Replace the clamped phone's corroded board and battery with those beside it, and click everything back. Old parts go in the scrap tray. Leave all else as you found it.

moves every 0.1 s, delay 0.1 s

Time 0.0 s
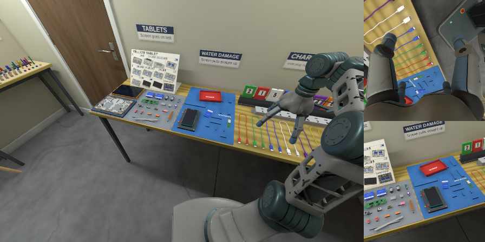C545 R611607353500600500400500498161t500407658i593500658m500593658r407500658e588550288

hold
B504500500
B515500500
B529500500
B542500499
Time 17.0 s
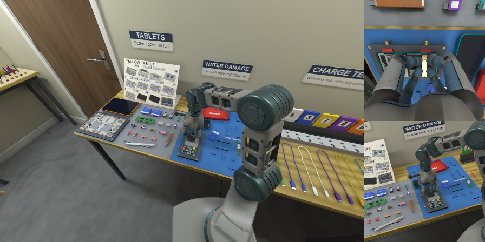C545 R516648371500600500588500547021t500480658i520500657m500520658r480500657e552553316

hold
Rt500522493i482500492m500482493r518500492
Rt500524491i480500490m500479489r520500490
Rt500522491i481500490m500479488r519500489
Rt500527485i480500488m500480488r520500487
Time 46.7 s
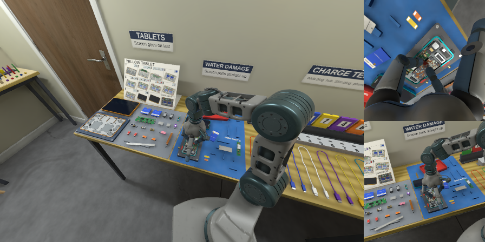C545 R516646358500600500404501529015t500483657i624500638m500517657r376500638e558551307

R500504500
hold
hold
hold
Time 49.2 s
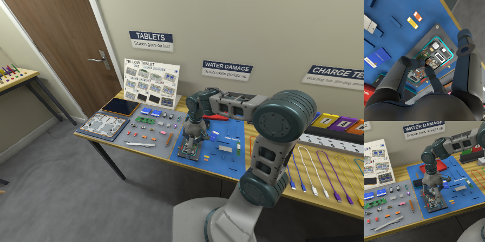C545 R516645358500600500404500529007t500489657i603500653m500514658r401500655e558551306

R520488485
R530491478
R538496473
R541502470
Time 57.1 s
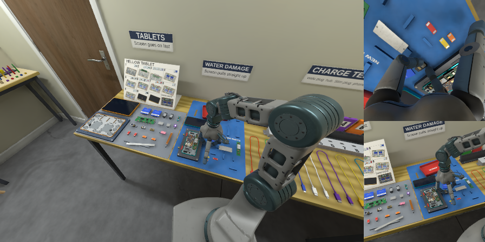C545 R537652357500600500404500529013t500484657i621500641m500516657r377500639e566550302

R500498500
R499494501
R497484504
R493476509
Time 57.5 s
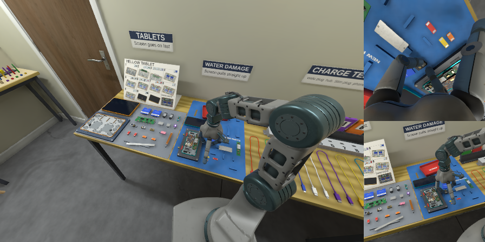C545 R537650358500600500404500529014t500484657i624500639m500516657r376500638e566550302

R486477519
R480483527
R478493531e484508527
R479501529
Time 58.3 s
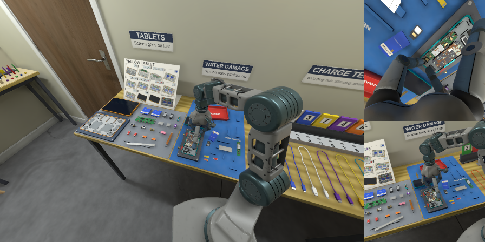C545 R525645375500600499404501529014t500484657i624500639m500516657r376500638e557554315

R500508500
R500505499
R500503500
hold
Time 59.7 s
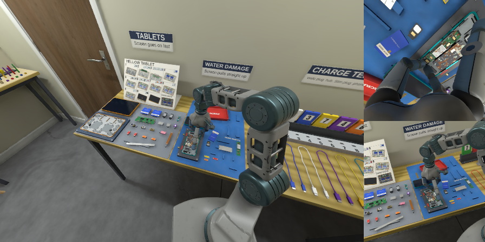C545 R525648375500600500404500529000t500491658i624500639m500509658r376500638e556554317

Rt500507495i496500504m500490493r504500504
Rt500509495i493500506m500487492r507500506
Ri493500506r507500506
Ri493500506r507500506
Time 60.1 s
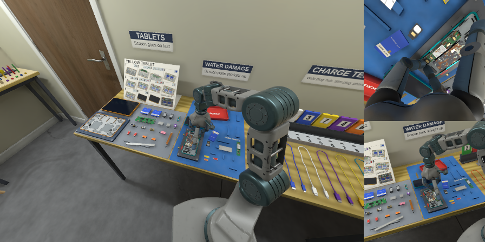C545 R525648375500600500404500529000t500491657i620500641m500509657r379500641e556554317

Ri493500505r507500505
R500498500i494500505r507500505
R500495500
R500492500i494500504r507500504
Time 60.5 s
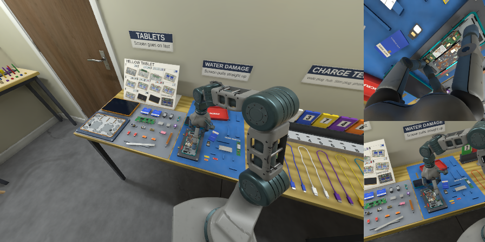C545 R525648375500600500404500529000t500491657i612500648m500509657r388500648e556554317

R501489497i497500502
R504486492i499500501r505500503
R509486482i499500501r506500503
R515490470
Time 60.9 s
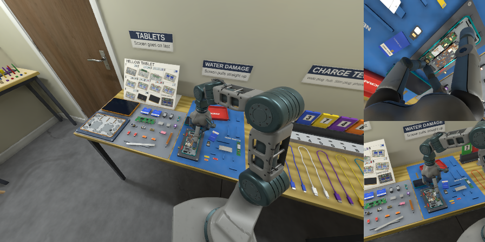C545 R525643373500600500404500529000t500491657i608500651m500509657r395500652e558553314

R519497463i501500500r505500502
R521505461r505500502
R517513467
R512519477
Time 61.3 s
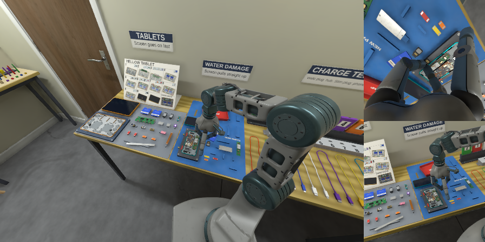C545 R533642359500600501404500529000t500491657i608500651m500509657r401500655e566550301

R506520487
R503516495
R501510499
R500506500
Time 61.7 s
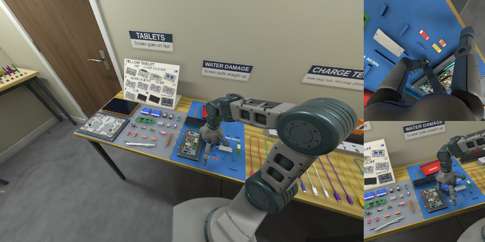C545 R536649352500600500404500529000t500491657i609500650m500509657r402500655e568549298

R499504500
hold
hold
hold
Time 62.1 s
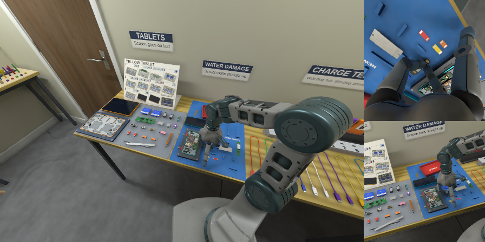C545 R536651352500600500404500529000t500491657i609500650m500509657r402500655e567550299

Rt500507496i502500499m500489494r498500499
Rt500500498i506500496m500497497r489500494
Rt500493500i509500493m500506500r480500488
Rt500491501m500510501r481500488
Rt500491502i506500495r486500490
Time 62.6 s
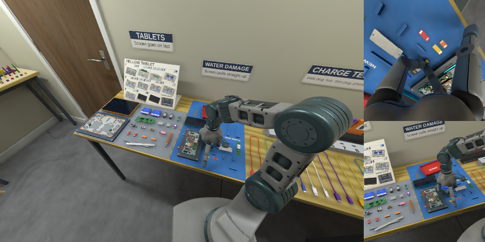C545 R536651352500600500404500529004t500488656i615500646m500510656r390500648e567549299

Rt500496501i505500495r490500492
Ri505500495r493500494
Ri505500495
hold
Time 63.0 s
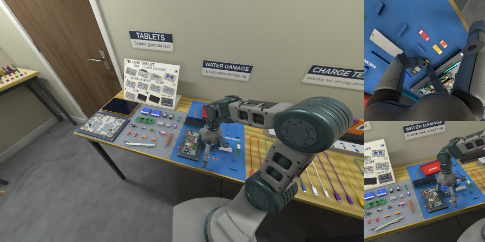C545 R536651352500600500404500529018t500482658i621500641m500519658r377500639e567549299

hold
R500498500
R500496500
R499491501500503500500
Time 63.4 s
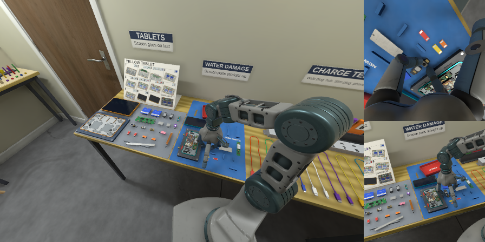C545 R536651352500600500404500529018t500482658i624500638m500519658r376500638e567549299

R498485502500508500500
R494482504500518500500
R490484507500529500500
R487487510500540500500
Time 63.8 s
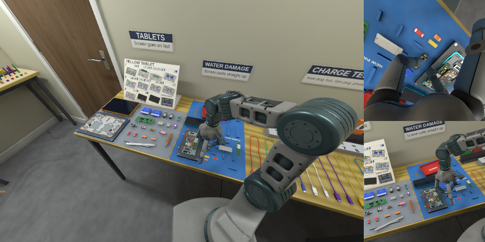C545 R534645354500600500412500547018t500482658i624500638m500519658r376500638e568549297

R484490511500548500500
R483494511500552500500
R482498512500553500500
R484502512500550500500
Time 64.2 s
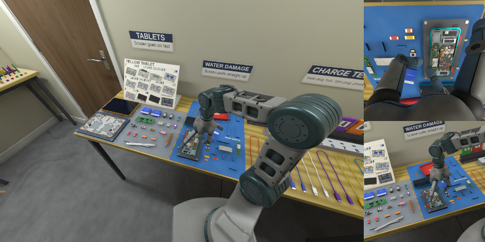C545 R527641358500600500464500593018t500482658i624500638m500519658r376500638e564549301

R486505510500545500500
R489507508500535500500e492504511
R492509505500523500500e495504509
R496511502500513500500
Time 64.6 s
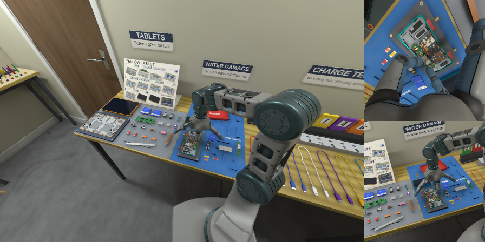C545 R522643362500600499522500598018t500482658i624500638m500519658r376500638e559550307

R498511501
R500509500
R501507500
R500504500
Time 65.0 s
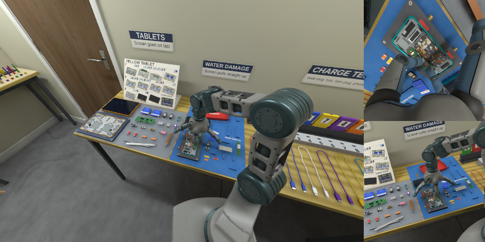C545 R521647363500600499530500596018t500482658i624500638m500519658r376500638e557551309

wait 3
Rm500499500
hold
Rt500500499
hold
hold
Rt500504500m500494500
hold
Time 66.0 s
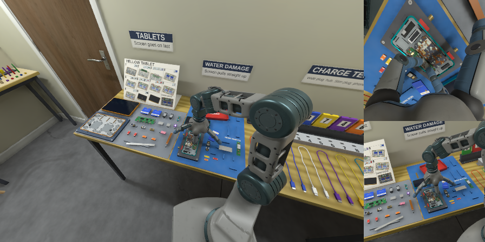C545 R521648363500600500529500596018t500481657i624500638m500518658r376500638e557551310

Rt500499500
Rt500502499m500497498
Rt500506497i499500501m500491495r503500503
Rt500507497i497500503m500491495r505500504
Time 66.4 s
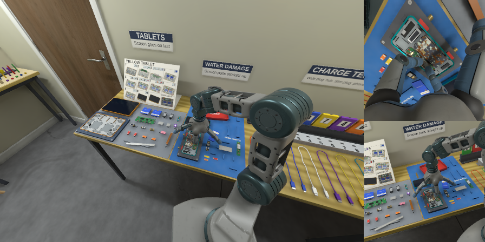C545 R521648363500600500529500596013t500482657i624500638m500514658r376500638e557551309

Rt500507497i495500504m500490495r507500506
Ri493500505m500488494r507500505
Rt500508496i493500505m500487493r507500505
Rt500509495i493500505m500486492r507500505
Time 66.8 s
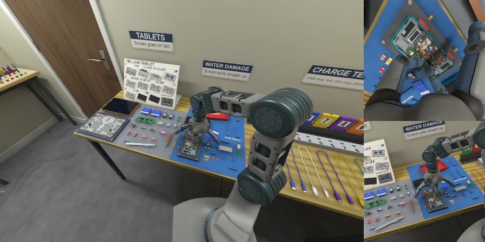C545 R521648363500600500529500596012t500484657i618500643m500514657r383500644e557551309

Ri495500504m500485491r507500505
R500499500i495500504m500485492r507500505
R500496500i494500504r507500504
R500492500i493500504r507500504
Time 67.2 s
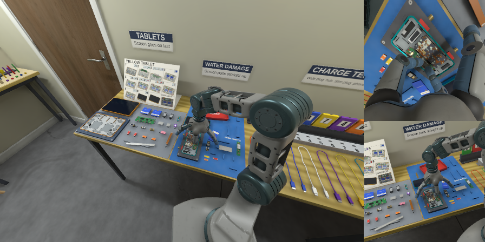C545 R521648363500600500529500596012t500484657i612500647m500514657r391500650e557551309

R501489502i493500504r508500504
R502486507
R505484515500499500500i496500503r505500503
R509485526500498500500i496500503r504500502
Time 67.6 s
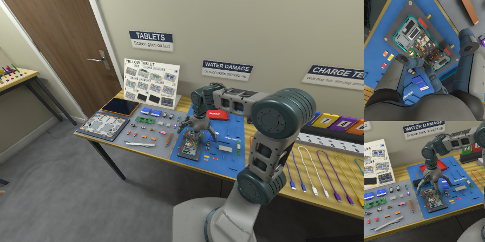C545 R522643365500600500529500596012t500484657i605500652m500515657r399500654e558551309

R513488537500497500500i495500503r503500502
R515491545500496500500i494500503
R517494550500496500500
R517497551501496500500
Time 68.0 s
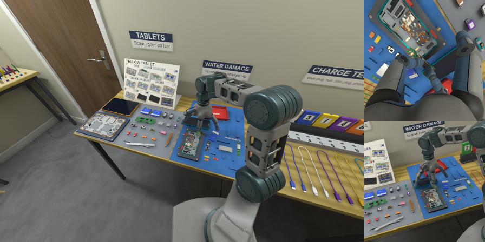C545 R528637381500600499524501597012t500484656i599500655m500515657r402500656e556553316

R517499551501496500500
R517501550501496500500
R518504550501497499500
R517507551501497499500
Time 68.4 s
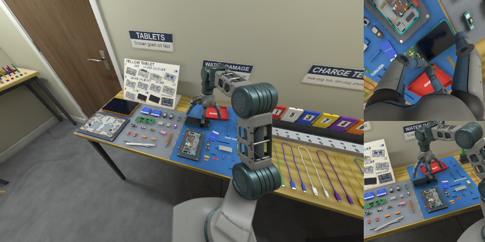C545 R535637403500600499519501598012t500484656i598500656m500515657r403500656e554559332

R516510549501496500500
R515514544501496500500e498533537
R512517536
R507520525501499500500
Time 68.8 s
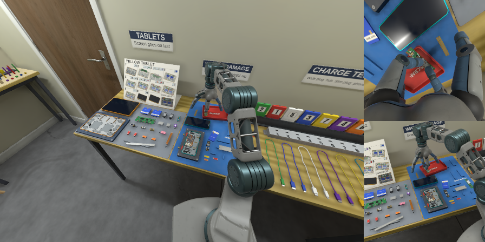C545 R542642422500600499513501599012t500484656i597500656m500515657r403500656e552572350

R503519514501499500500
R502515506
R500511502
R499508500
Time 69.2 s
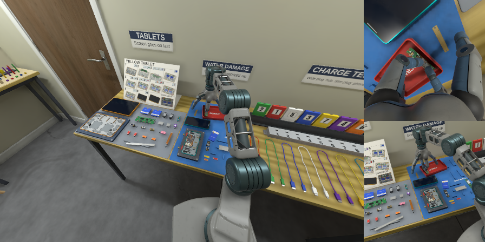C545 R544649428500600499512501599012t500484656i597500656m500515657r403500656e552579356

R499504500
hold
hold
Rt500509496i501500500m500486492r499500499
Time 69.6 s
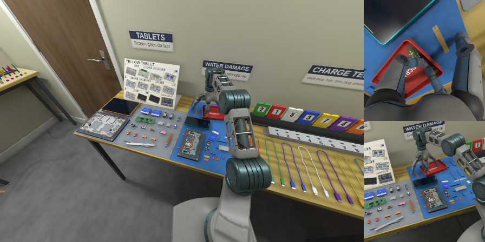C545 R544651428500600500513500599012t500484657i597500656m500514657r403500656e552579356

R500499500t500506498i510500495m500492495r490500494
Rt500501500i518500489m500500499r485500491
Rt500499500i516500490m500504500r479500487
R500497500t500498501i514500490r482500487
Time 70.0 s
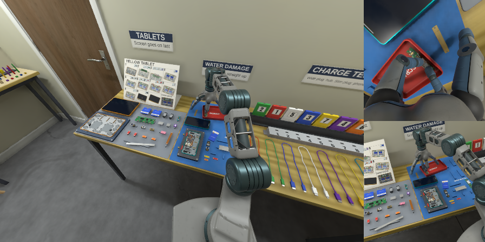C545 R544650428500600500512500599012t500484657i609500650m500515657r392500650e552579356

R500495500i511500492m500504501r487500490
R500492499i509500493m500502501
R500490499i506500495
R500493500
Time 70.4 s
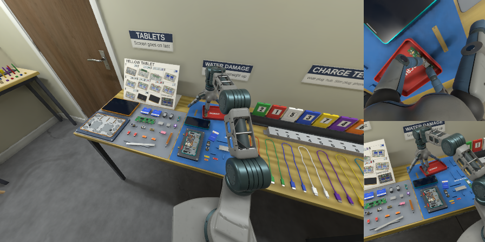C545 R544648427500600500513500599018t500482658i622500640m500518658r377500639e552579356

Rm500499500
hold
hold
R498491495500497500500t500495500m500505500
R494484488500492500500
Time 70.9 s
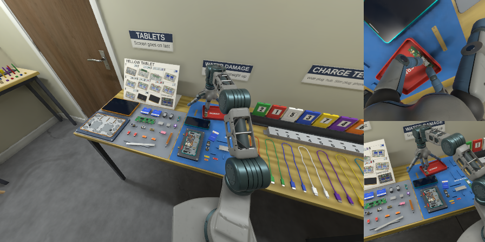C545 R544647428500600500512500599017t500482658i624500638m500518658r376500638e552579356

R489481477500485500500m500505500
R484484467500479500500
R480487458500474500500
R477489452500471500500
